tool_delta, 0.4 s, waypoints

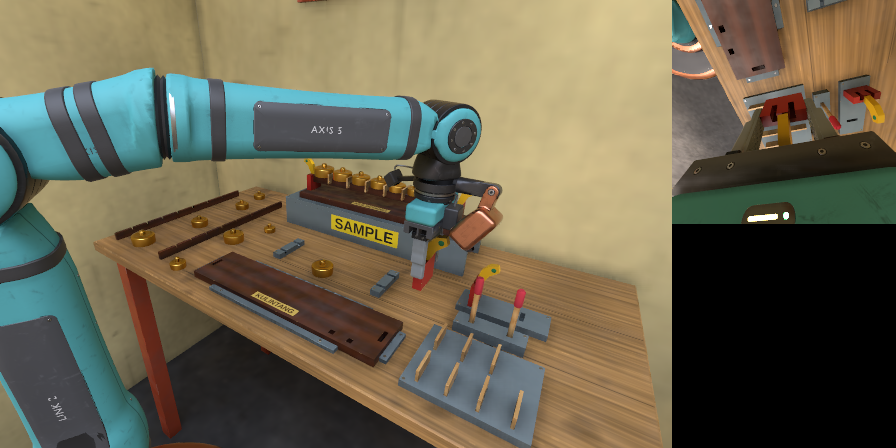R 159 310 534, 0 100 0, 57 0 82, 55. Base. Camera 479, 1 41 91, 100 -1 0

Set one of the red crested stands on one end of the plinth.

R543452572500500500490
